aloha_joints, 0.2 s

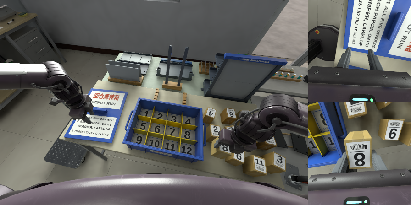R joints 88 87 -105 138 -78 -13 -23, 281 -305 963, 0 0 -100, -31 -95 0, 53. L joints -53 128 27 110 -53 10 49, 432 324 963, 0 0 -100, 100 0 0, 40. Torso joints 812. Base. Head 0 54. Camera 127 0 1513, 59 0 -81, 0 -100 0
[-0.928, 2.237, 0.469, 1.926, -0.917, 0.174, 0.860, 0.36, 1.533, 1.523, -1.833, 2.407, -1.364, -0.222, -0.394, 0.48, 0.812, 0.000, 0.000, 0.000, -0.001, 0.943]

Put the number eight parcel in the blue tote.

[-0.945, 2.243, 0.471, 1.915, -0.906, 0.171, 0.859, 0.36, 1.597, 1.358, -1.808, 2.369, -1.414, -0.146, -0.291, 0.43, 0.816, 0.000, 0.000, 0.000, -0.001, 0.943]
